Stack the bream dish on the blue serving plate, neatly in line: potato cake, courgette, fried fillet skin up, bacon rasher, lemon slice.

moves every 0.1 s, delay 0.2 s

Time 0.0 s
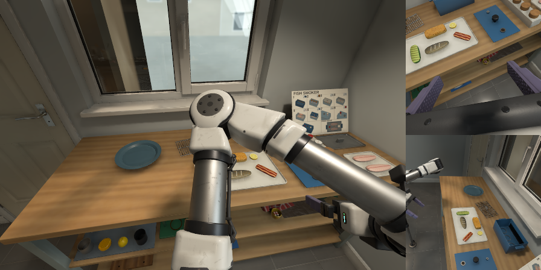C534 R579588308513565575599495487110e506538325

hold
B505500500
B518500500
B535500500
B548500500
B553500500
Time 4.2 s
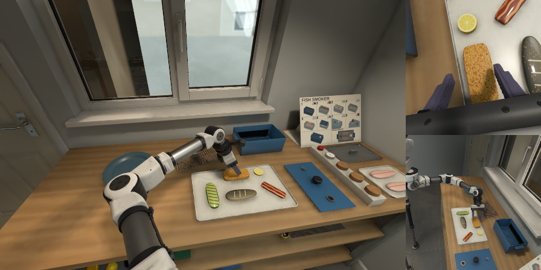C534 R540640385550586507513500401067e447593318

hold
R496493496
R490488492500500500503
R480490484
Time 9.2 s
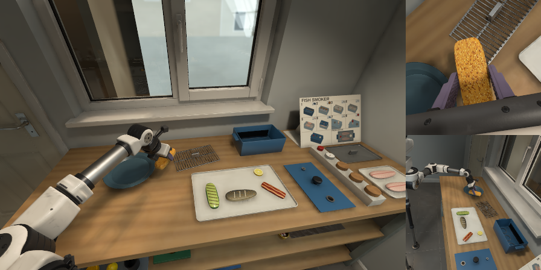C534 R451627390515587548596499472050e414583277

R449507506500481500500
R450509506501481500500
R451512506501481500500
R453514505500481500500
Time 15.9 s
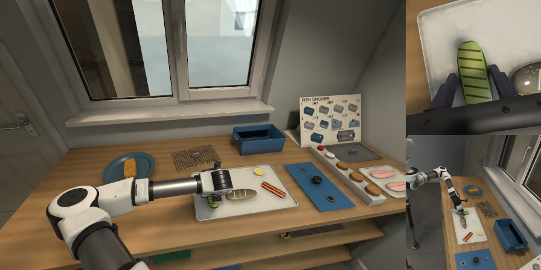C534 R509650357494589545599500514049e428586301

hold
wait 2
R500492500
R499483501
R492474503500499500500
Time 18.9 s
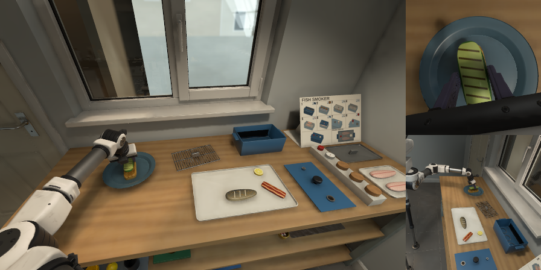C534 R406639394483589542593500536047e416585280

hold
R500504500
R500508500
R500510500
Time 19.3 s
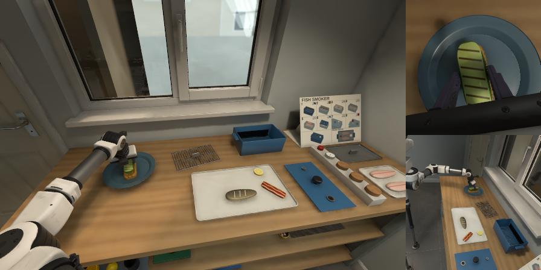C534 R407640395483589543593500536047e416585280

R500508500
R500506500
R500504500501500500515
hold
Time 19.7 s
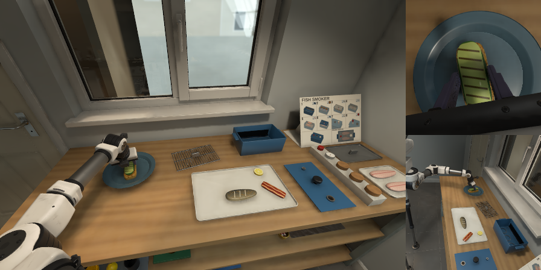C534 R407644395483589542593500536047e416587280

hold
hold
hold
hold
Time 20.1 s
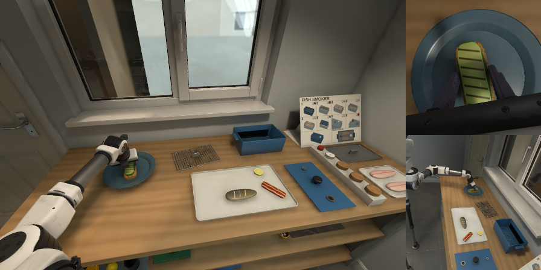C534 R407644395483589543593500536062e416587279

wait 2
R500492500
R501483500500501500504
R509475498500505500500
R518471495500511500500
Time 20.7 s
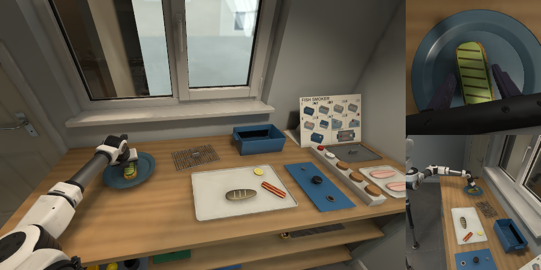C534 R407642395483589543593500536062e416586279

R532472492500516500500
R543476489500518500500
R550482487499519500500
R552487486499519500500
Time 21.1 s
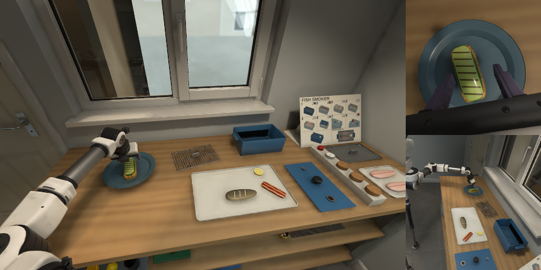C534 R414632393489588545597500523066e414582276

R553491486500520500500
R553492485500520499500
R553494485500519499500
R554496485499519500500
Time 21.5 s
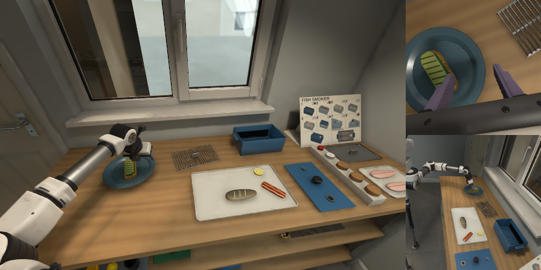C534 R438626386503589546600501492066e413580272

R554498485500519500500
R554498485500520499500
R553499485500520499500
R554500484499519500500
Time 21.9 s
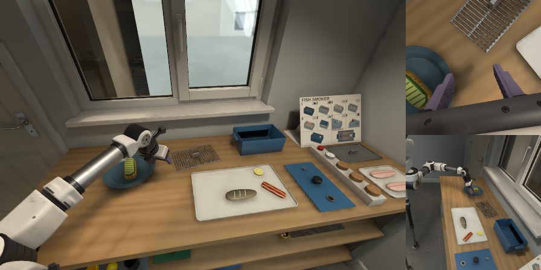C534 R460624380516588544594501465066e413580273

R554502484499519500500
R554503484500519500500
R552504484500519499500
R553505484500519499500
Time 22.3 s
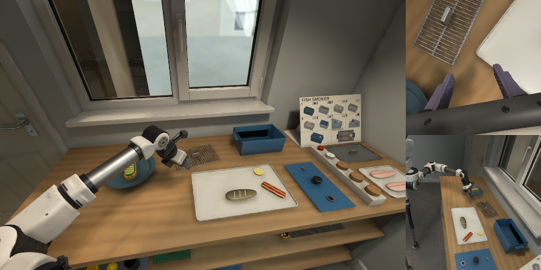C534 R482624373527589537580500440066e415581279

R553507484500519500500e511510524
R552508484500519500500e512509524
R551509483500519500500e514508526
R551511484500519500500
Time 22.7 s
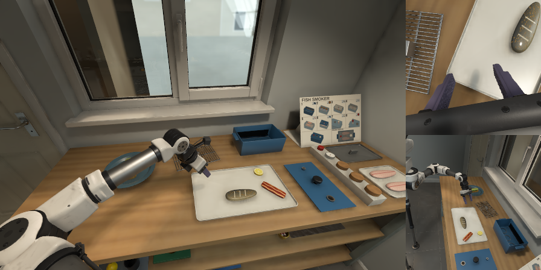C534 R504626366536589529561500421066e420583288

R550515484500520500500
R549516485500519499500
R543521485500517499500
R535523488500516500500
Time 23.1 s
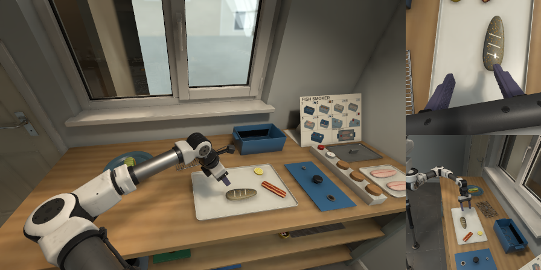C534 R525630359543589517537501407066e427586300

R522523493500513500500
R511520496500509500500
R504512498
hold
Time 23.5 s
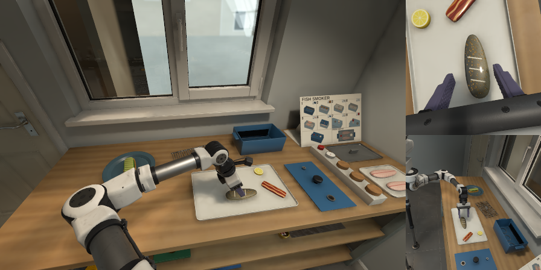C534 R537638355546589509518500402066e432590306

hold
hold
R504506501
R508512502500501500500
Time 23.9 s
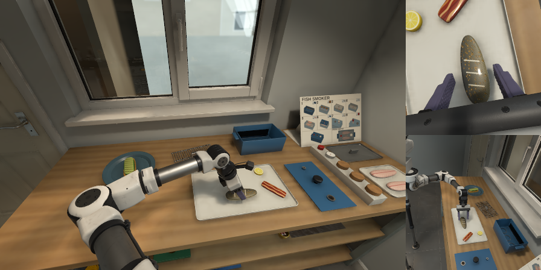C534 R538642355546588507515500401066e433592306

R507514502
R502512501
R499510500
R499507500
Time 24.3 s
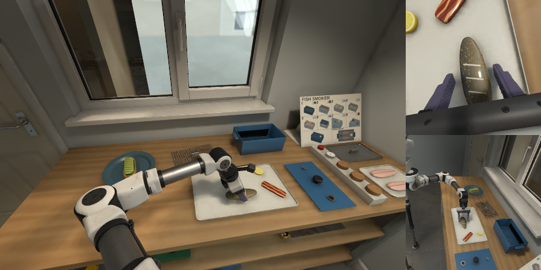C534 R541646355546588507514500401066e435594308

hold
hold
R500500500500500500482
hold
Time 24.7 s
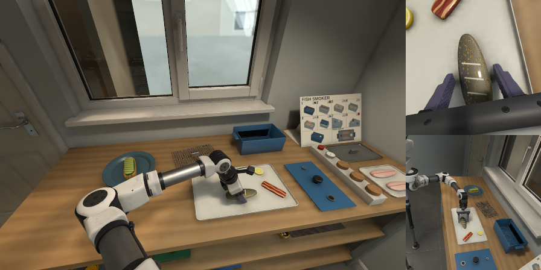C534 R541648355546588507514500401066e435595307

hold
hold
hold
hold
hold
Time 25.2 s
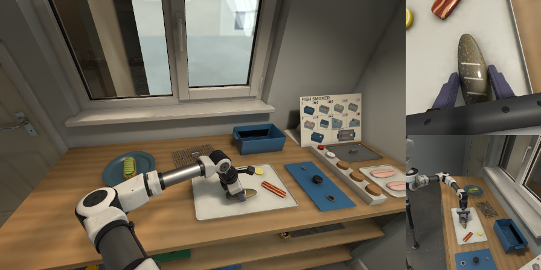C534 R541648355546588507514500401049e435595307

hold
R500492500
R499483501500499500500
R492474503500494500500
R483470505500488500500
R470470509500484499500
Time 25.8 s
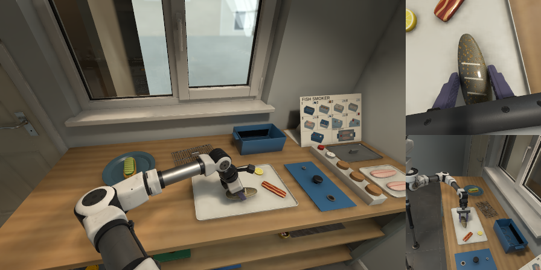C534 R540644355546588507515500401049e434592307

R460473512500482499500
R452478515500481500500
R450482515500481500500
R449486515499481500500
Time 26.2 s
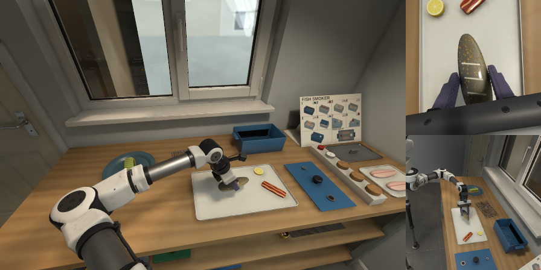C534 R527632360544588518538500407049e425586298

R448488516499481500500
R448490516500481500500
R447491516500481500500
R447492515500481500500e490497478
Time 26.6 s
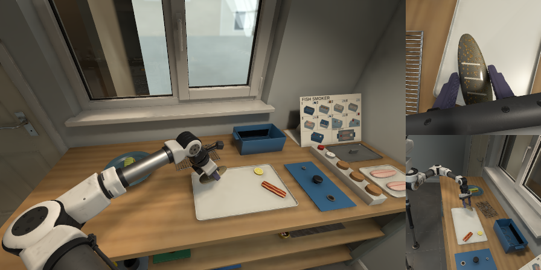C534 R505626366537588528562499421049e418582286

R447493515500480501500
R447495515500480501500
R446495515500481500500
R446497515500481500500
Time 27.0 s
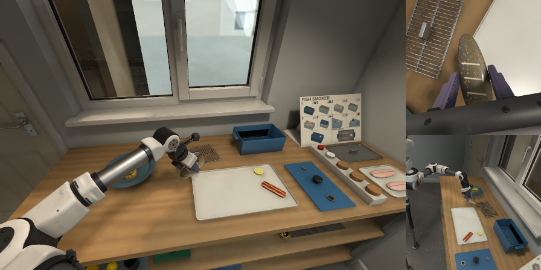C534 R483623373527589538581500442049e415580277

R446498515500481500500
R446499515500481500500
R445500514501481501500
R446501514501481501500
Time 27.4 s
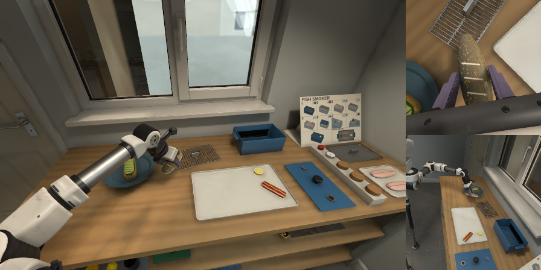C534 R464622378518589543593499463049e413579273

R446502514500480500500
R446504514500480500500
R447507514500481500500
R448510513500481500500
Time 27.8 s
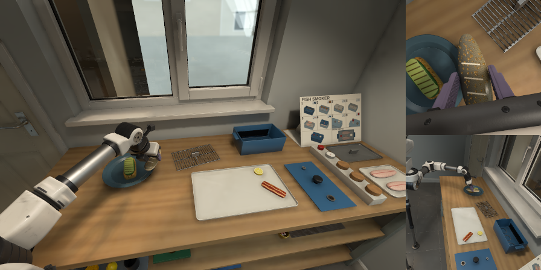C534 R438623385504589546600499494049e413578272

R449513513500481500500
R454517512501482501500
R462521510501484501500
R476522506500488501500
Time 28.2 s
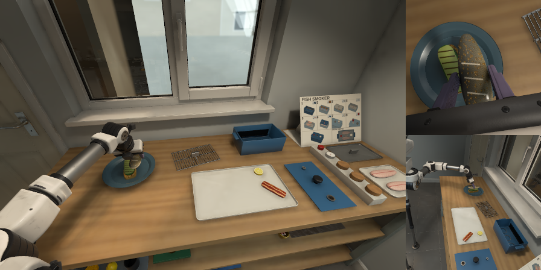C534 R416628391491589545598499521049e414579275

R488519503500491500500
R496511501
hold
R500501500
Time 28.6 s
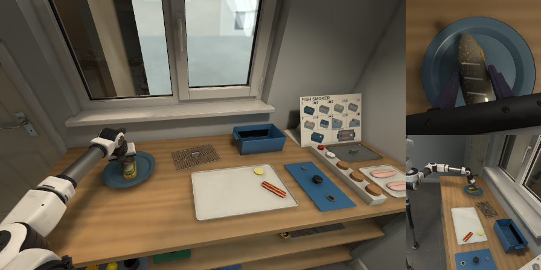C534 R407636393483589543593499537049e415582278

hold
hold
hold
R500503500
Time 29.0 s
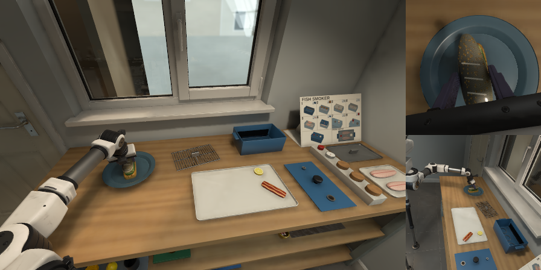C534 R407637393483589543593500537049e415582278

R500507500
R500509500
R500508501
R500505501
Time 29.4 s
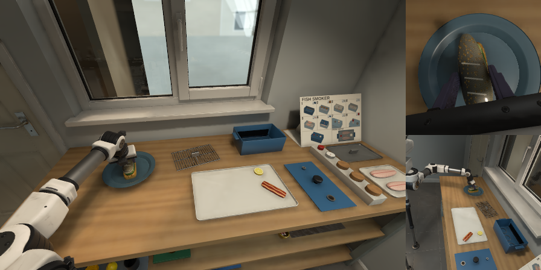C534 R407639393483589543593500537049e415583278

R501503500500500500515
R501502500
hold
hold
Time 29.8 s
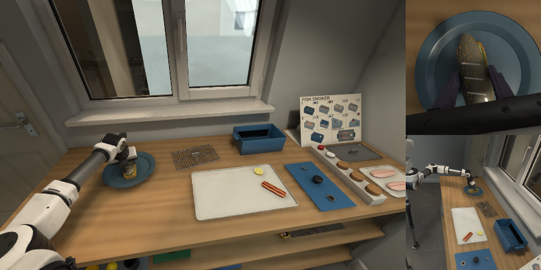C534 R407641393483589543593500537050e415584278

hold
hold
R500492500
R502483499500499500486
R510475498
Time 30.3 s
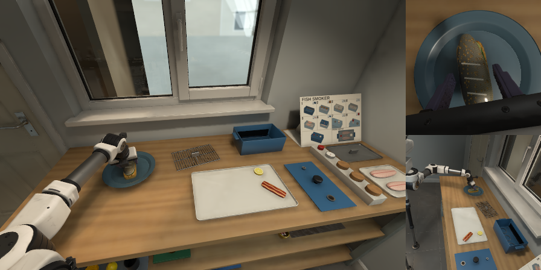C534 R407640393483589543593500537064e415584278

R521472496500498500500
R535475494500496500500
R545479492500496501500e501486501
R552484491500496500500e502491504
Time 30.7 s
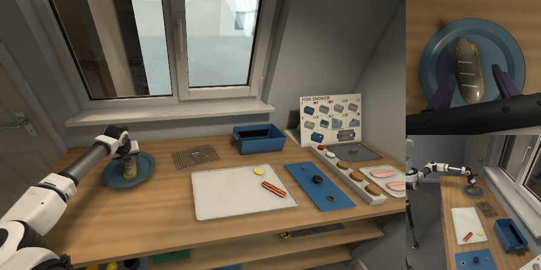C534 R413631392482588543592500539054e415579277

R554488491500496500500e503491506
R555492491500496500500e505488510
R554494491500496500500e507488514
R554495491500496500500e508492517
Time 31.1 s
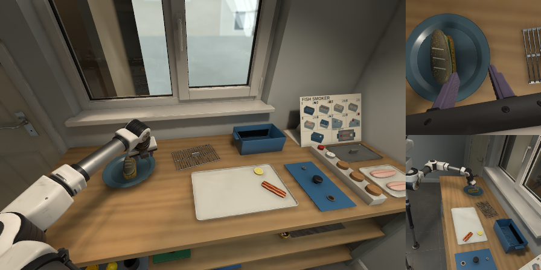C534 R437624388478588542589500545050e416573280

R555496491500496500500
R555497491500496500500
R555498491500496500500
R555498491500496499500
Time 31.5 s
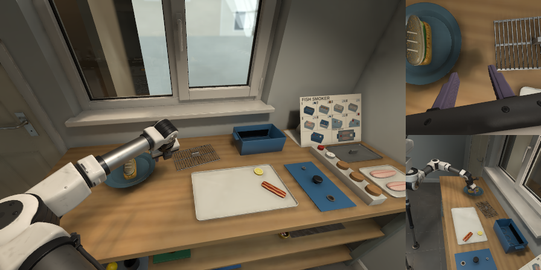C534 R457622384476588542587500550050e419571285

R555499490500496499500
R554500490499496500500
R555501491499496500500
R555502491500496500500
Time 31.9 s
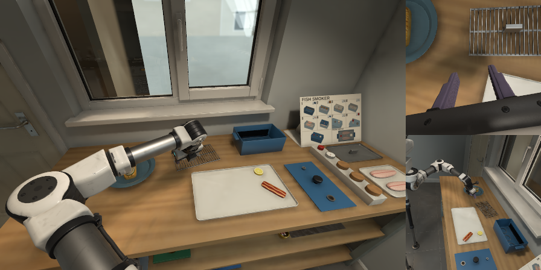C534 R483622380473588540583500556050e428568300

R555502490500496500500
R555502490500496500500
R555503491500496500500
R555505490500496500500
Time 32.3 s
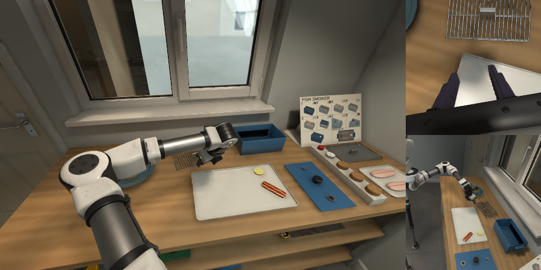C534 R506622376471588538580500561050e442567314

R554505490500496500500e546489527
R554505491500496500500e549486524
R554505491500496500500
R555508490500496500500e553496520
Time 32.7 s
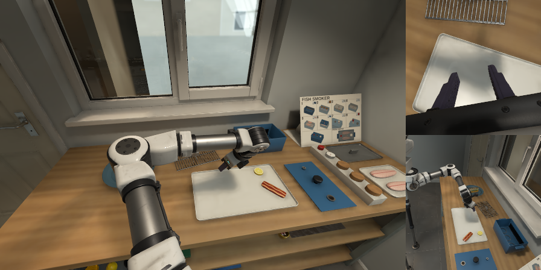C534 R525624372468587537576500565050e456565323

R555509490500496500500e555492516
R555509490500496500500e554496513
R554511490500496499500
R553514491500496499500
